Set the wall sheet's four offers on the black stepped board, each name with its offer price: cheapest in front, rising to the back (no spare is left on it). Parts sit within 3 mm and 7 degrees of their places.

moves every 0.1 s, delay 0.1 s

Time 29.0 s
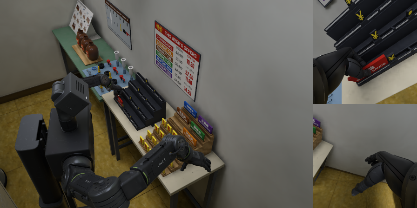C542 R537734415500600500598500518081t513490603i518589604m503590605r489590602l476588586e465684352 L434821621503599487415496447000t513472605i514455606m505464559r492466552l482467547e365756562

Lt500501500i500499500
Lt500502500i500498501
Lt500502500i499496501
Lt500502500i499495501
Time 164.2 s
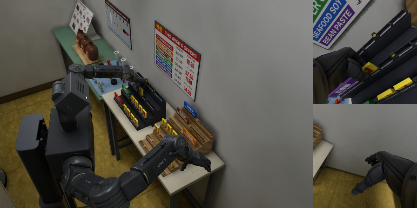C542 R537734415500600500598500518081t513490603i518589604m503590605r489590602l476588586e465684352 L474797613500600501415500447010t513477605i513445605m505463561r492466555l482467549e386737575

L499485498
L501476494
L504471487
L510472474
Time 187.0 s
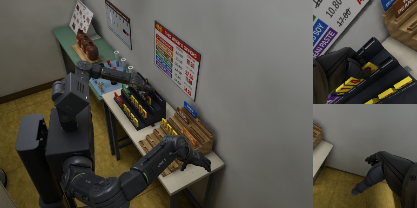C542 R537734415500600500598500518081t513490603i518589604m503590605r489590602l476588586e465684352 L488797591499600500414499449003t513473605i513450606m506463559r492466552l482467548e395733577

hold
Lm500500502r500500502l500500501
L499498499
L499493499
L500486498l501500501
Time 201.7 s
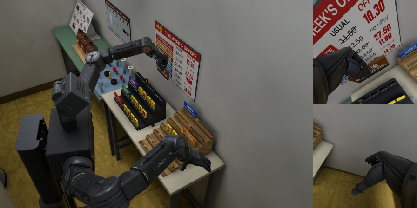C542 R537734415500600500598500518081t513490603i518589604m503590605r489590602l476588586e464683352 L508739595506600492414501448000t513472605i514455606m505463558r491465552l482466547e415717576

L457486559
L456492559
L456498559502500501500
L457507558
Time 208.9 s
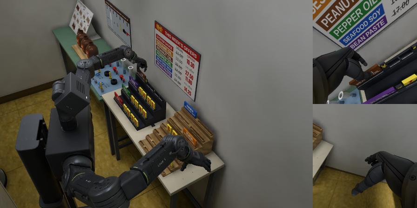C542 R537734415500600500598500518081t513490603i518589604m503590605r489590602l476588586e464683352 L477775635507599493415503448010t513477605i513444605m505463562r491466556l482467550e399730578

L517510427501501501500
L518513425
L518514424500500501500
L518515423500500501500
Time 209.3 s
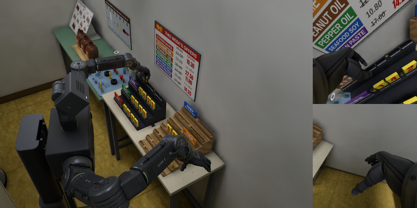C542 R537734415500600500598500518081t513490603i518589604m503590605r489590602l476588586e464683352 L483778613506600495415503448010t513477605i513444605m505463562r491466556l482467550e390732577

L517516423
L517516423500501501500
L518516424500501501500
L518515424500501501500
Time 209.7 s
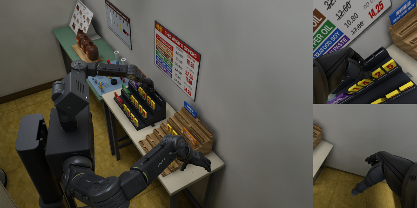C542 R537734415500600500598500518081t513490603i518589604m503590605r489590602l476588586e464683352 L488783589505600496415502448010t513477605i513444605m505463562r491466556l482467550e390732577

L518515425501501501500
L517515425
Re501500501 L517515425501500501500e548497502
L517515425e556496499
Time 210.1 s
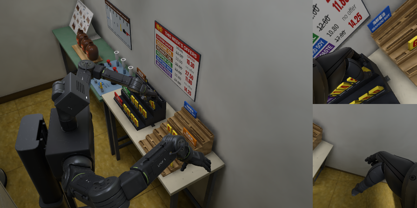C542 R537734414500600500598500518081t513490603i518589604m503590605r489590602l476588586e464683352 L494788565503600497414502449010t513477605i513444605m505463562r491466556l482467550e399732578

L518514426501500501500e563494495
L517515426
L517515426501501501500
L517515425501501501500
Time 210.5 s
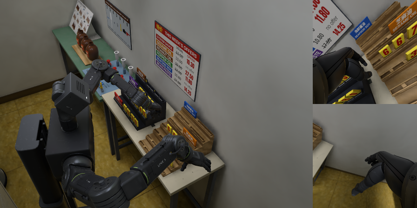C542 R537734414500600500598500518081t513490603i518589604m503590605r489590602l476588586e464683352 L500793542502600498414501448010t513477605i513444605m505463562r491466556l482467550e418731577

L517515425e579498469
L518515425501500501500e580489459
L517515427e580480449
L516515430501500501500e575476441
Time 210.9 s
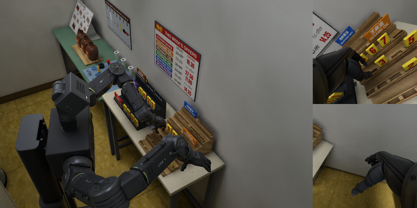C542 R537734414500600500598500518081t513490603i518589604m503590605r489590602l476588586e464683352 L506799518501600499414500449010t513477605i513444605m505463562r491466556l482467550e442730568

L514516440e562477442
L511517452e547488449
L507517467e531498463
L504516479
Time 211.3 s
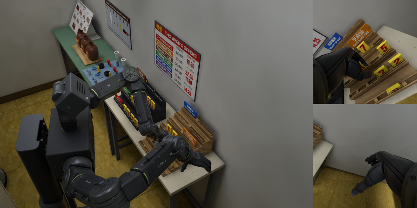C542 R537735414500600500598500518081t513490603i518589604m503590605r489590602l476588586e464683352 L511804500500600500414500449010t513477605i513444605m505463562r491466556l482467550e463724551

L501513489
L500510495
hold
hold
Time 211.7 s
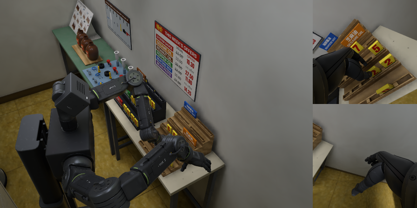C542 R537734414500600500598500518081t513490603i518589604m503590605r489590602l476588586e464683352 L511808496500600500414500449010t513477605i513444605m505463562r491466556l482467550e468725545

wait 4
L499500501
L499500502
hold
hold
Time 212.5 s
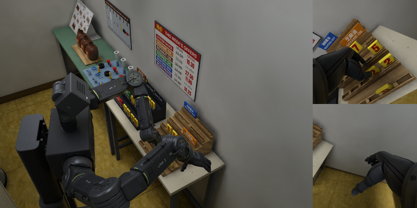C542 R537734414500600500598500518081t513490603i518589604m503590605r489590602l476588586e464683352 L511809496500600500414500449010t513477605i513444605m505463562r491466556l482467550e468726545

hold
hold
L498504501
L498509501
L498514501
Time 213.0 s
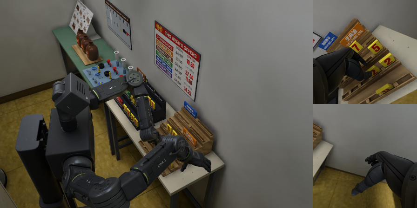C542 R537734414500600500598500518081t513490603i518589604m503590605r489590602l476588586e464683352 L511809496500600500414500449010t513477605i513444605m505463562r491466556l482467550e467726545

L499517501t499497500i500503500
L499516501t500495500i501506500
L499513501
L498508500t500495500i501506500
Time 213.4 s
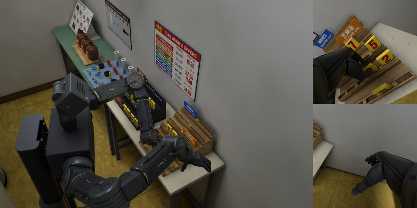C542 R537734414500600500598500518081t513490603i518589604m503590605r489590602l476588586e464683352 L511814496500600500414500449006t513474605i513448606m505463562r491466556l482467550e468730544

L498505500t500495500i501506500
Li500506500
Lt500495500
Lt500496499i500505498r500500499
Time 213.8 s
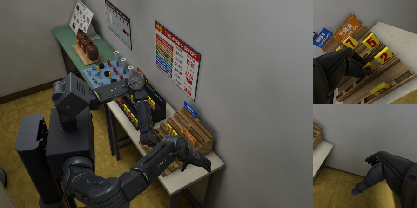C542 R537734414500600500598500518081t513490603i518589604m503590605r489590602l476588586e464683352 L511816496500600500414500449000t513470605i513452606m505463562r491466556l482467550e468731544

Lt500496498m500500498r500500498l501500499
Ll501500498
Lm500500497r500500498
L499498500
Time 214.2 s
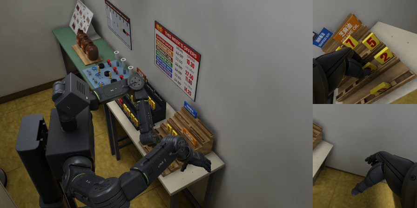C542 R537734414500600500598500518081t513490603i518589604m503590605r489590602l476588586e464683352 L511816496500600500414500449000t513470604i513453606m505463560r492466554l482467549e468732544

L499492500e501494500
L499484501e499487501
L499472503e496481504
L498462508e490474512
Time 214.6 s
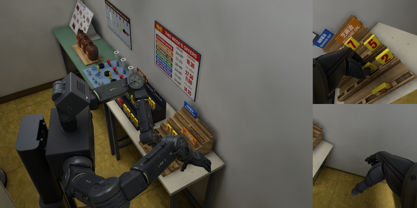C542 R537734414500600500598500518081t513490603i518589604m503590605r489590602l476588586e464683352 L511814496500600500414500449000t513470604i513453606m505463559r492466553l482467548e468730544

L496453519r500499499l500499499e480470522
L493449532501499500500e470467531
L490453545e460472538
L487460556e449477544
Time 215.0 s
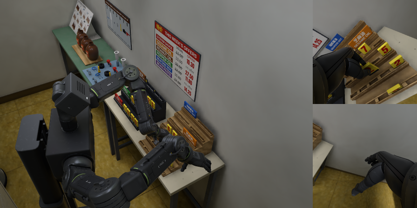C542 R537735414500600500598500518081t513490603i518589604m503590605r489590602l476588586e464683352 L510800503501600500414501448000t512470604i513453606m505463559r492466552l482466547e463721550

L486468563e442486545
L485475568e437493543
L485480569500500500500e434501539
L485482570e432512535
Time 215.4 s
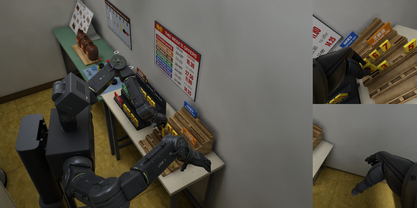C542 R537734414500600500598500518081t513490603i518589604m503590605r489590602l476588586e464683352 L506789523501600501414501448000t512470604i513453606m505463559r492466552l482466547e446715564

L485484570e433519529
L485484571501499499500e435525523
L485484571
L485484572
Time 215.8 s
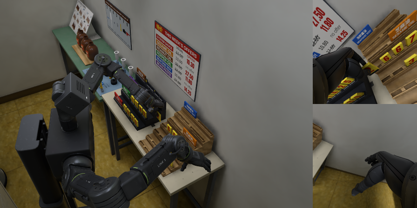C542 R537734414500600500598500518081t513490603i518589604m503590605r489590602l476588586e464683352 L502784545501600500415501448000t512470604i513453606m505463559r492466552l482466547e424720575

L485484571
L485484571
L485484570
L485484571
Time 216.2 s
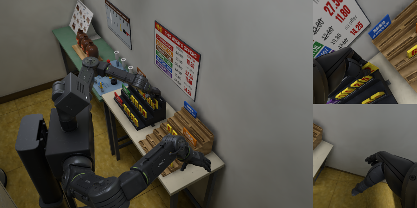C542 R537734414500600500598500518081t513490603i518589604m503590605r489590602l476588586e464684352 L498779568501600501415501448000t512470604i513453606m505463559r492466552l482466547e406727578

L485483571501499499500
L485483571
L485484570
L485486570
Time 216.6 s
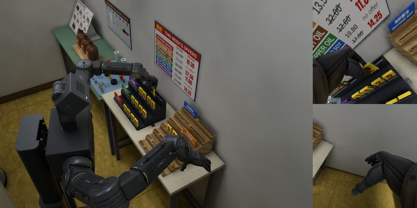C542 R537734415500600500598500518081t513490603i518589604m503590605r489590602l476588586e464684352 L494774591502600500415502447000t512470604i513453606m505463559r492466552l482466547e398731578

L485491568501500500500
L486498565
L488508554
L491516541
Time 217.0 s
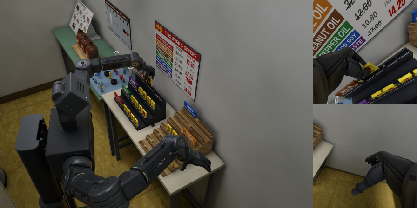C542 R537734415500600500598500518081t513490603i518589604m503590605r489590602l476588586e464684352 L490772612502600500415502447000t512470604i513453606m505463559r492466552l482466547e397731578

L494518525
L497517513
L498513505
L499509501
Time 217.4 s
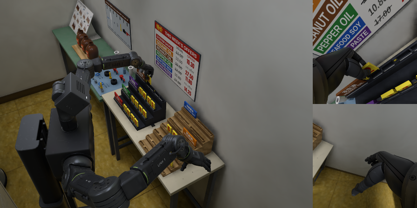C542 R537734415500600500598500518081t513490603i518589604m503590605r489590602l476588586e464684352 L488778621502600501415502447000t512470604i513453606m505463559r492466552l482466547e399730578

L499505500
hold
hold
hold
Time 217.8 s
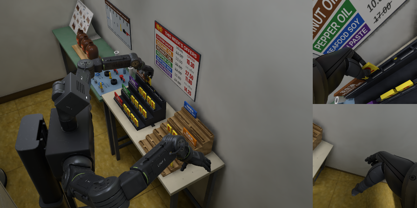C542 R537734415500600500598500518081t513490603i518589604m503590605r489590602l476588586e464684352 L488780622502600501415502447000t512470604i513453606m505463559r492466552l482466547e399731578

hold
hold
hold
L499499498
L499498497
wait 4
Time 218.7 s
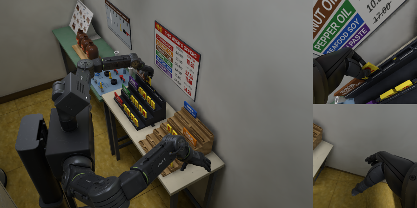C542 R537734415500600500598500518081t513490603i518589604m503590605r489590602l476588586e464684352 L488780621502600501415502447000t512470604i513453606m505463559r492466552l482466547e399731578

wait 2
L499499499500499500500
L499500499500497501500
L500501499500496502500
L500503499
L500505499
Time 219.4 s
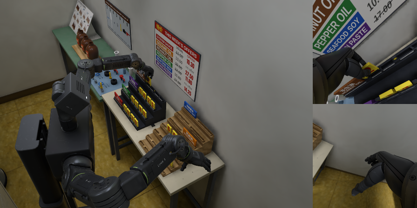C542 R537734415500600500598500518081t513490603i518589604m503590605r489590602l476588586e464684352 L488780621501600501417501445000t512470604i513453606m505463559r492466552l482466547e399731578

L499506499
L499506499
L499506499
L499506499
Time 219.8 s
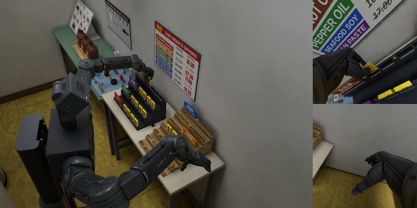C542 R537734415500600500598500518081t513490603i518589604m503590605r489590602l476588586e464684352 L488783621500600501417501444000t512470604i513453606m505463559r492466552l482466547e400731578

L499506499
L499505499
hold
hold
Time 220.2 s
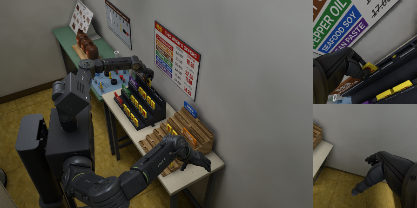C542 R537734415500600500598500518081t513490603i518589604m503590605r489590602l476588586e464684352 L488785621500600501417500444000t512470604i513453606m505463559r492466552l482466547e400731578

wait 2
Lt500498500i500502500
L499498499t499500500i500501500
Lt500501500i500499500
L499498499t500502500i500498500
Lt501502500i500497500
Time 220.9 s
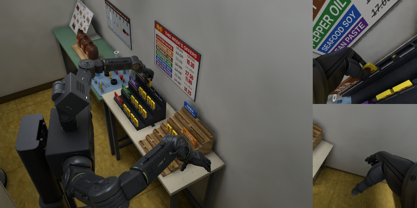C542 R537734415500600500598500518081t513490603i518589604m503590605r489590602l476588586e464684352 L488785621500600501417501444001t512471605i513453606m505463559r492466552l482466547e400731578

Lt500503500i499497500
Lt500505500i499493500m500500501r500500501l500500501
Lt500504500m500500502r500500502
Lr500501502
